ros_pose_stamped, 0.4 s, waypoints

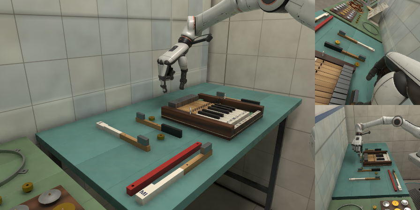R 678 -309 111, -3 2 -100, 57 82 0, 44, tips 21 21 177, 21 111 178, 9 62 105, -14 57 94, -30 55 84. Base. Camera 341 605 350, 39 -86 -31, -91 -41 -1
pose: {position: {x: 0.6776, y: -0.3095, z: 0.1107}, orientation: {x: -0.300, y: -0.954, z: -0.007, w: 0.020}}
gripper: {position: 0.0438}
thumb: {thumb_x: 0.0209, thumb_y: 0.0214, thumb_z: 0.1767}
index: {index_x: 0.0215, index_y: 0.1111, index_z: 0.1784}
middle: {middle_x: 0.0087, middle_y: 0.0619, middle_z: 0.1053}
ring: {ring_x: -0.0141, ring_y: 0.0571, ring_z: 0.0939}
little: {little_x: -0.0300, little_y: 0.0554, little_z: 0.0842}
base: {forward: 0.0000, left: 0.0000, turn_left: 0.000}

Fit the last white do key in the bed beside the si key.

pose: {position: {x: 0.6763, y: -0.3105, z: 0.0679}, orientation: {x: -0.173, y: -0.985, z: -0.002, w: 0.002}}
gripper: {position: 0.0435}
thumb: {thumb_x: 0.0210, thumb_y: 0.0213, thumb_z: 0.1767}
index: {index_x: 0.0215, index_y: 0.1112, index_z: 0.1785}
middle: {middle_x: 0.0092, middle_y: 0.0614, middle_z: 0.1053}
ring: {ring_x: -0.0142, ring_y: 0.0571, ring_z: 0.0939}
little: {little_x: -0.0295, little_y: 0.0553, little_z: 0.0842}
